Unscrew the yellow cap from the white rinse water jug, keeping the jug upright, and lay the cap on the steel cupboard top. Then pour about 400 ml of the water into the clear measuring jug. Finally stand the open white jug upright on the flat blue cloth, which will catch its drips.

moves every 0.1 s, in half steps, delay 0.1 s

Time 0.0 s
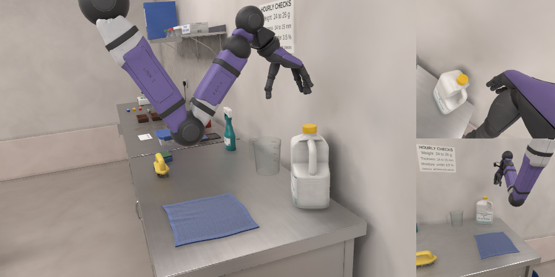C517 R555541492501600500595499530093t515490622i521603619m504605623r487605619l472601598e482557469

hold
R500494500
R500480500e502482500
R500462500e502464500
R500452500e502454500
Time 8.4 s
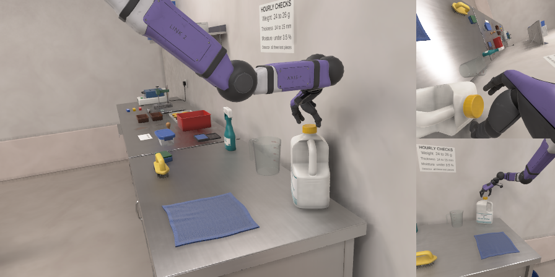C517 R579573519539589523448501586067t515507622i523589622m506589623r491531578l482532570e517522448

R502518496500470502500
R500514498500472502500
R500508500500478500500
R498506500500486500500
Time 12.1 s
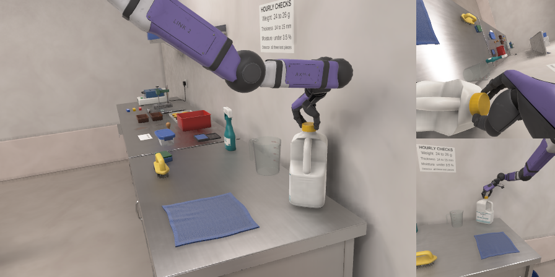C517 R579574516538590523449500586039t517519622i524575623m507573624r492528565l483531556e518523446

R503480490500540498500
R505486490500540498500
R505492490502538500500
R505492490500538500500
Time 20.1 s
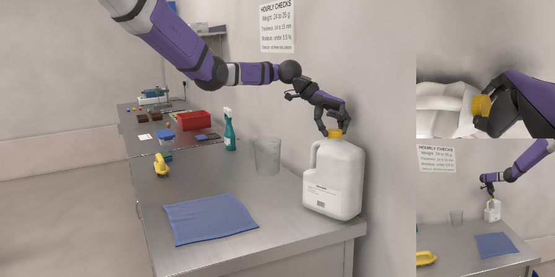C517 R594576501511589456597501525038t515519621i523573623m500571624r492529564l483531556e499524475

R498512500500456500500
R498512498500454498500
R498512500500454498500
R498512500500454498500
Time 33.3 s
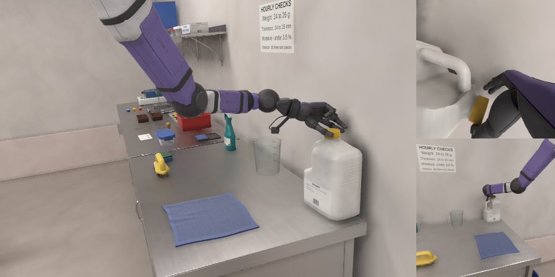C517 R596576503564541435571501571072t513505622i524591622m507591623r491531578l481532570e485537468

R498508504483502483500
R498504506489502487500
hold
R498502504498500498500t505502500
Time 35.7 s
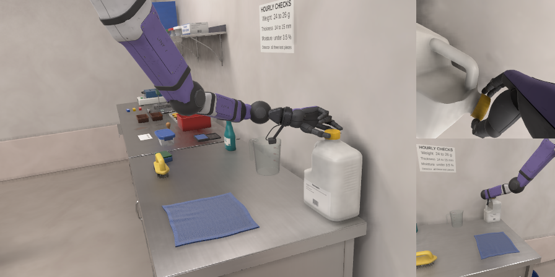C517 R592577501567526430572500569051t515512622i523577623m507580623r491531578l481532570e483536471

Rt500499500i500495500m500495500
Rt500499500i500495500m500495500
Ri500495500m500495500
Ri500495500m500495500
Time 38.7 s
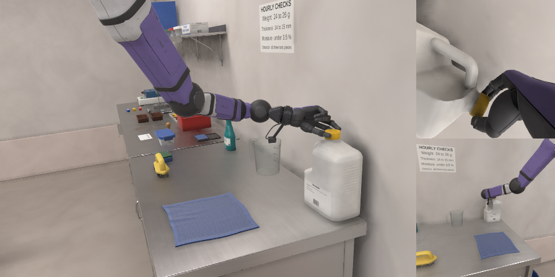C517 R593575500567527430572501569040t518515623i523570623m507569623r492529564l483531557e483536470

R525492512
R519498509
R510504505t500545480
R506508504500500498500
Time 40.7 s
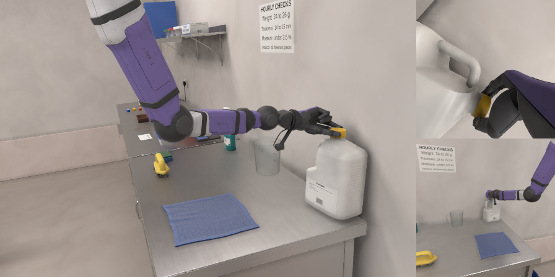C517 R596576503591526468533499594039t514516622i523570623m508570623r492529564l483531557e474548446

R503510492500460502500
R503510492498460502500
R501510490498462500500
R499510490500464500500
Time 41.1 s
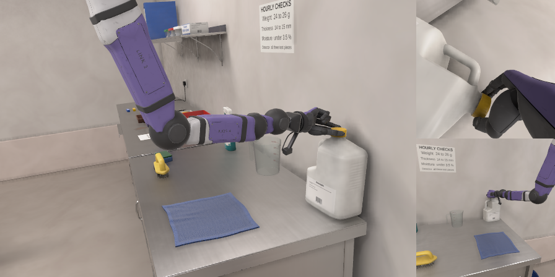C517 R597576503597525492508500600039t514516622i523570623m508570623r492529564l483531557e474549439

R499510490500468502500
R501510490498472502500
R501510490498478502500
hold
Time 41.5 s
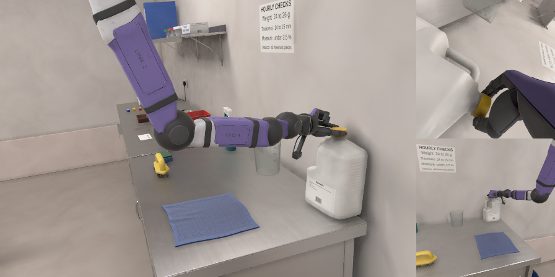C517 R596576503596525510490499600040t514516622i523570623m508570623r492529564l483531557e477549437

R498512494
R498512496498498502500t506545481m497473487
hold
hold
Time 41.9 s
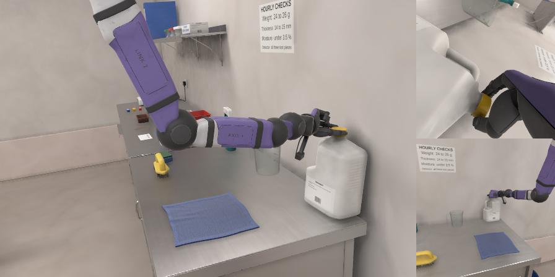C517 R596576502596525514486499599040t514516622i523570623m510570623r492529564l483531557e479548436

R496512494496494502500
R495512492496488502500
R491512487498478502500
R487512485498470502500t507545480i498473491m495472486
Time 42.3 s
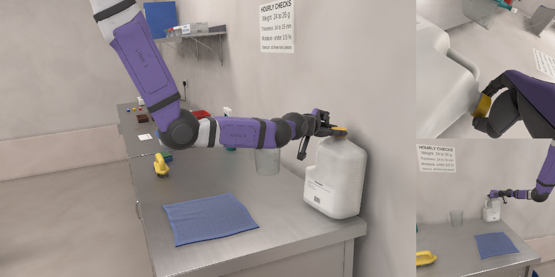C517 R596576502595525519481499598040t515515622i523570623m510570623r492529564l483531557e480548435

R485510483498464502500
R485508485498462502500m497473487
R485508485498462502500i494467490m502492497
R483508491498462502500t505541482i493462488m501512507
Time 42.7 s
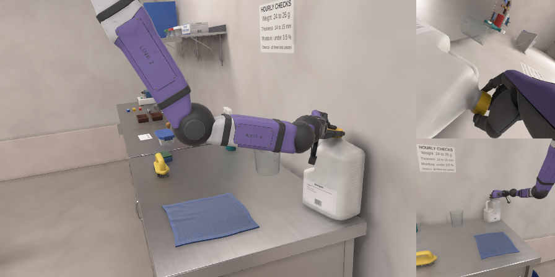C517 R593576500588524541458499591026t517520621i527575623m505547613r492529564l483531557e489545432

R486508495498470502500
R488506499498480502500t504540482i496460487m501513508
R488508501498488504500
hold
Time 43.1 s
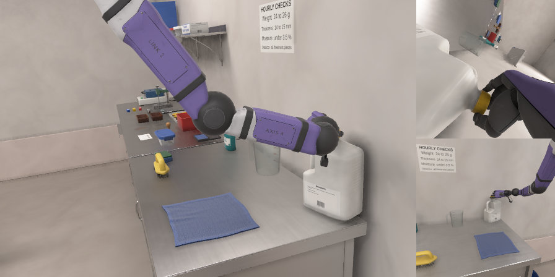C517 R591575499579525556442500582026t517521621i525576624m505549614r492529564l483531557e501538429

R494508504
Rt503539482m501513508
hold
R492502503m501515509
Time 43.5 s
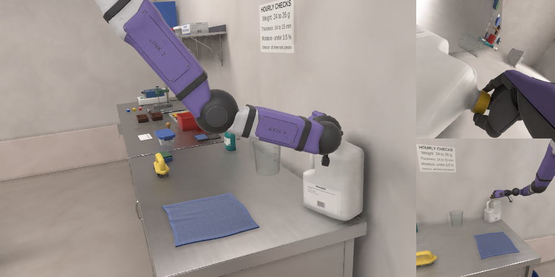C517 R591575499579525556442500581026t516521621i525576624m505549614r492529564l483531557e502538429

R492496503
R494496504
Rt502531489i496471493m500508504r500500499
R500500502t500511498i498489499m500500499l501500500
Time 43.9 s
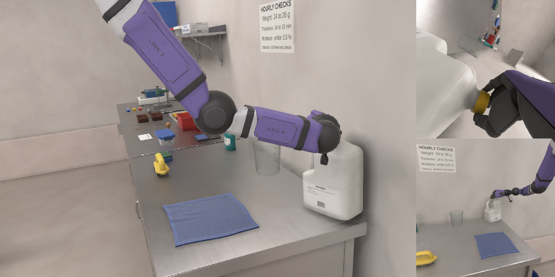C517 R590575499578526556441500581028t517522621i526576624m505554618r492529564l483531557e501539429

R500500502500500500500t500499500i499501500m500498498r499500500l499500500
Rt500498500i499502500m500500499r499500500l500500501
Rt500498500i499503500m500502500r500500499l500500501
Rt499498499i499504499m500504500r501500500l501500500
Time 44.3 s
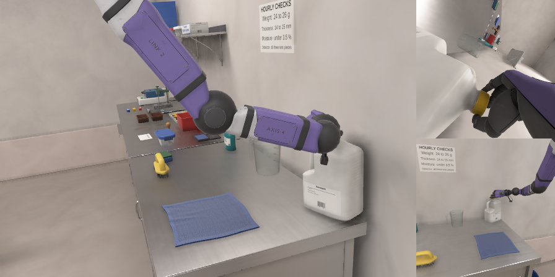C517 R590575499578526556442500581034t518517622i526578624m505553617r492529564l482531557e501538429

Rt498493500i499508499m500520504r500501504l501500502
Rt497485499i499513498m501530505r500501506l500501508
Rt496484499i499510499m501529504l500500509
Rt496488499i499505500m501518502r500500506l500501509
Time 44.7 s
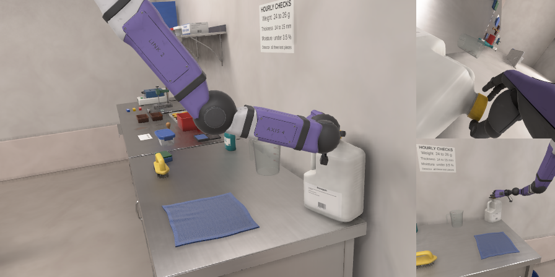C517 R590575499578526556442500581069t517501621i524590622m506581622r492530570l482531563e501539429

Rt496495500r500500505l500502505
Rt500504501m500503500r499500505l500502504
Rt501507501i500499500m500502500r499501503
Rt502507501l500500503
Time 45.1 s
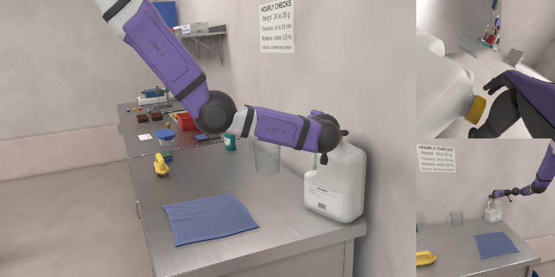C517 R590575499578526557441500581074t514501622i524591623m506589623r491530576l482532568e501538429

Rr500501501l500500501
R500500500t501504500r500501501l501500501
Rl501500501
R500500500500502504500t501504500
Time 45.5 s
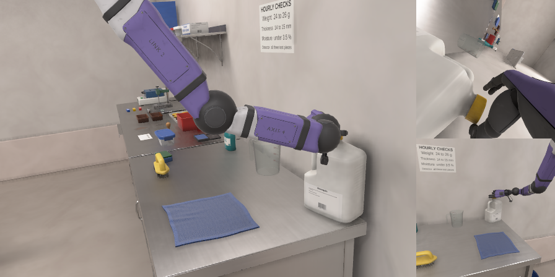C517 R590575499578526556442500581071t515504622i524590623m506590623r491531578l482532570e501538429

R498500502497506510500
R500498504493514518500
R500496504488518525500t501503500
R500496504488522529500t501504500
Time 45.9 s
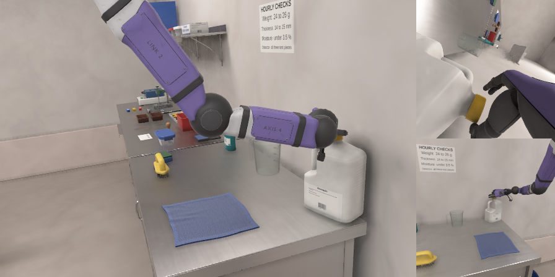C517 R591575499579537549448498586071t514504622i524590622m506590623r491531578l482532570e497541430

R502496502488524529500
R500496504488524531500
R502494504488524531500
R502496504488524531500t502503500
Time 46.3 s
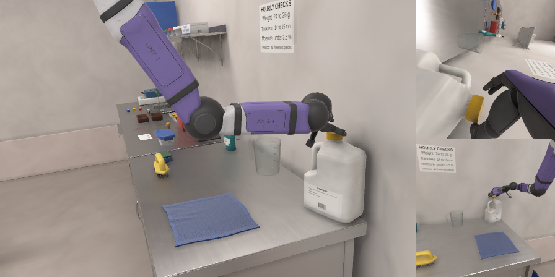C517 R591574499575557532464496593070t514505622i524590622m506590623r491531578l482532570e495542433

R502496502488524531500
R502496502486522531500t503503500
R504496504488522531500
R504496504492524531500
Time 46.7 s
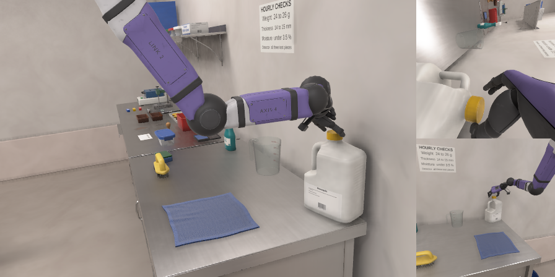C517 R592574499565575515479498598070t514505622i524590622m506590623r491531578l482532570e498540436

R504496504496524532500
R502498504498524532500
R504498504502524534500
R502500504504524534500
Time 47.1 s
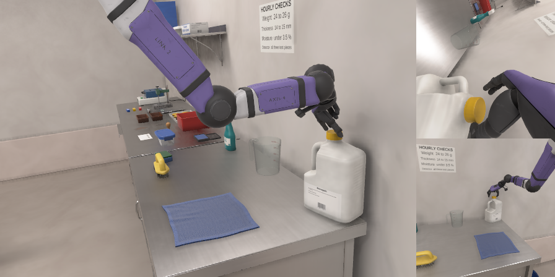C517 R592574499548588504497497600070t515505622i524590622m506590623r491531578l482532570e504536438

R504498502504522532500t503503500
R502500504502522532500
R504498502502524534500
R504500502502524534500
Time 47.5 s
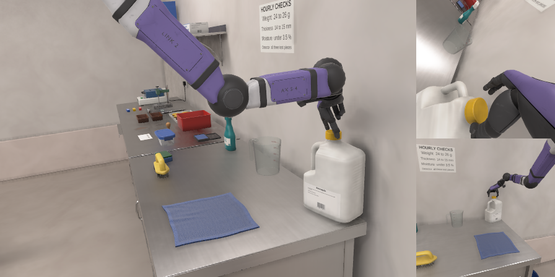C517 R592574500526597500514496599070t515505622i524590622m506590623r491531578l482532570e512530440

R504500502502524532500
R504500502504524532500
R504500502504526530500
R506502502503548518500
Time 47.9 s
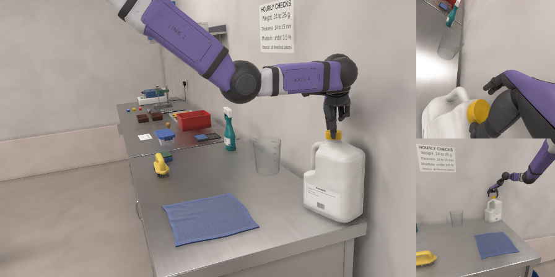C517 R592575499503600500531499595070t516505622i524590622m506590623r491531578l482532570e519523441

R504502502501568508500
R496504502500570502500
R500500502500560498500
R498500502500552498500
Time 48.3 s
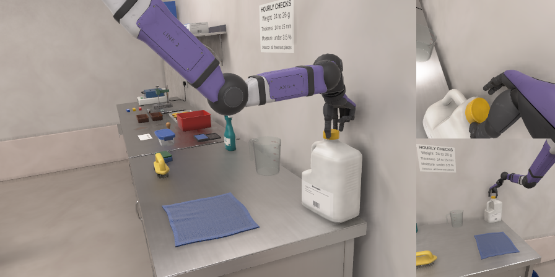C517 R593575500499600500570500572070t515505622i524590622m506590623r491531578l482532570e506534443

R500500500498548498500t502503500
R500500500498544498500
R498502500498540498500
R498502500498538498500
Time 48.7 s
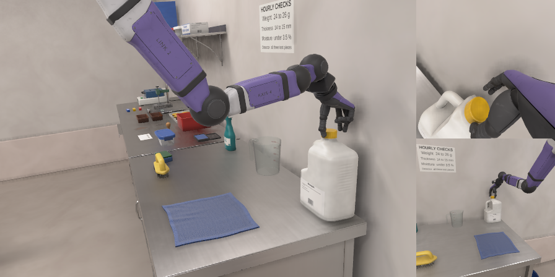C517 R593575500499600500589500546070t515505622i524590622m506590623r491531578l482532570e497539448

R498502500498538498500
R498502500498540498500
R500500498498544498500
R498500500498548498500t502502500
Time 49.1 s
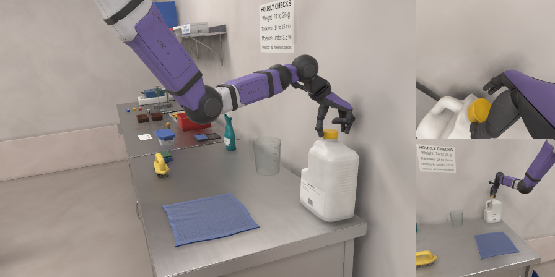C517 R593575500500600501598500520070t516506622i524590622m506590623r491531578l482532570e494537456

R500500498496550500500t501502500
R500502500496562500500
R500500498496576500500
R498500498496578500500t500502500
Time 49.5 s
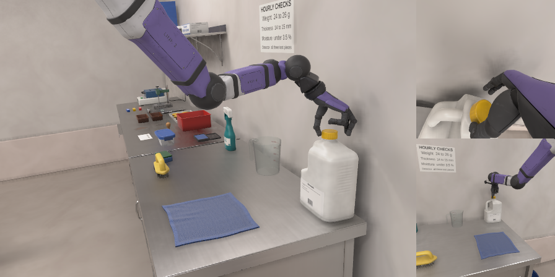C517 R593576500500600501597500476070t516505622i524590622m506590623r491531578l482532570e499528470

R500498498498568500500
R498498496498560500500
R498498498498542500500t499499500
hold
